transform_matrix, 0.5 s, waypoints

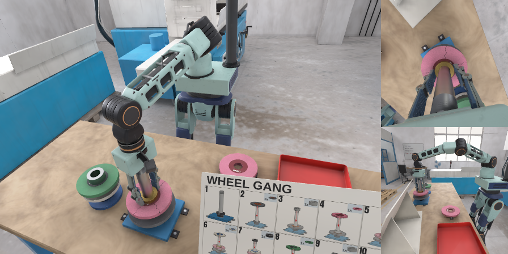R 680 61 124, 0 -1 -100, 97 -25 0, 55. Base. Camera 1015 385 662, -73 -34 -59, -36 93 -9
matrix: 0.254 0.967 0.003 0.680 0.967 -0.254 -0.006 0.061 -0.005 0.004 -1.000 0.124; gripper: 0.055
base: 0.000 0.000 0.000

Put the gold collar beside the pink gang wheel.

matrix: 0.254 0.967 0.002 0.680 0.967 -0.254 -0.005 0.061 -0.005 0.003 -1.000 0.158; gripper: 0.045
